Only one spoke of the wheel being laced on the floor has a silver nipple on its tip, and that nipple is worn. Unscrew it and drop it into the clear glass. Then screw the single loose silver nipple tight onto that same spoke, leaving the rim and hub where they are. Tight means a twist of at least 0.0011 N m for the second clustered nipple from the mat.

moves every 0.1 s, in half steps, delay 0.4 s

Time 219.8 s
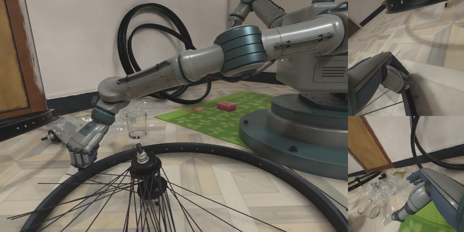C518 R503540512441548435426501567093t515490622i521603619m504605623r487605619l472602598e595448542 L435577389493599513564495576001t515467622i516438622m506464587r491469578l482467570e533503370

L497508492
L496500496
L496490498
L499486506
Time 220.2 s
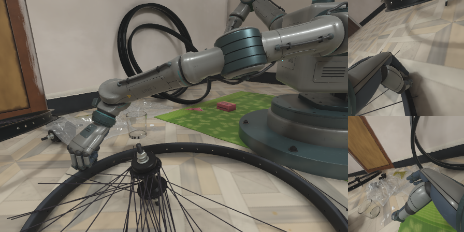C518 R503540512441548435426501567093t515490622i521603619m504605623r487605619l472602598e595448542 L435579388493599513564495576001t515467622i516439622m506464587r491469578l482467570e533504369

L505488513
L505498511
L504508502
L502512498
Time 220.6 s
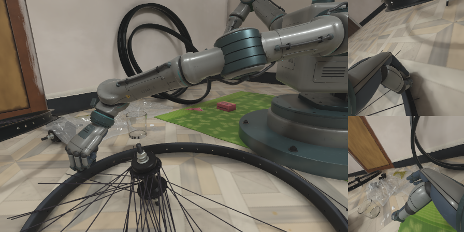C518 R503540512441548435426501567093t515490622i521603619m504605623r487605619l472602598e595448542 L435578387493599513564495576001t515467622i516438622m506464587r491469578l482467570e533504369

L499508494
L497508494
L497508494
L497502492
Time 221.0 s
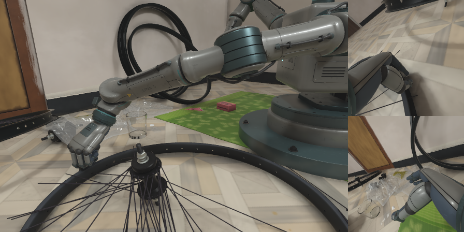C518 R503540512441548435426501567093t515490622i521603619m504605623r487605619l472602598e595448542 L435578389493599513564495576001t515467622i516438622m506464587r491469578l482467570e533504369

L497498492
L496496496
hold
hold
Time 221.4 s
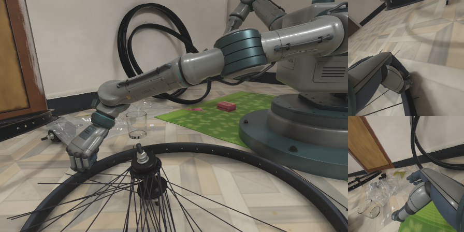C518 R503540512441548435426501567093t515490622i521603619m504605623r487605619l472602598e595448542 L435580387493599513564495576001t515467622i516438622m506464587r491469578l482467570e533505370

hold
L503492508
L508486517
L507492513
L504506504
